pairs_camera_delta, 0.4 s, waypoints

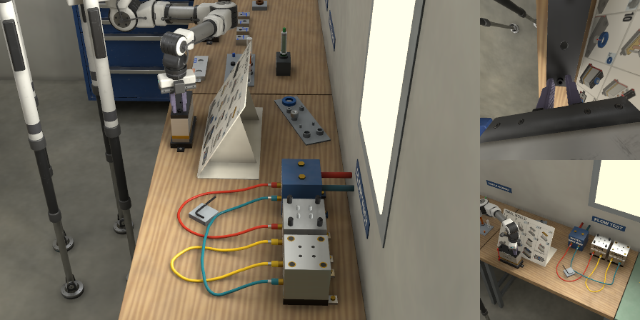R -195 -168 2063, 1 80 59, 96 -18 23, 22. Base. Camera 1230, -1 -81 -59

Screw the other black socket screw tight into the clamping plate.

position x=+0 y=-2 z=-2 rotation rx=-0.6 ry=-42.1 rz=-31.1 | base forward=+0 left=+0 turn_left=+0.0
